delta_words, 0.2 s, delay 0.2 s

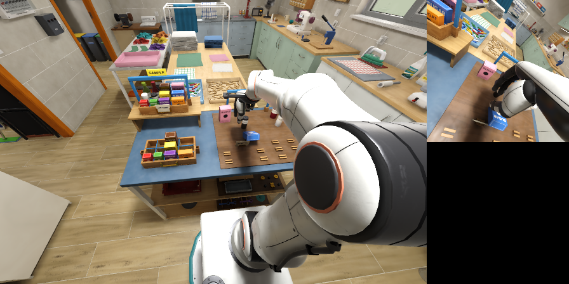R 136 492 593, -1 100 2, 2 -2 100, 28, tips 21 42 177, 34 92 179, 9 91 178, -14 57 94, -30 55 85. Base. Camera 686, 0 76 65, 100 0 0

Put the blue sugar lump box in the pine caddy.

R right 20 down 12 near 8 tipaway 1 cw 15 tipleft 4 open 52t500471500i500527499m500528500r500500500l500500500 B500500500
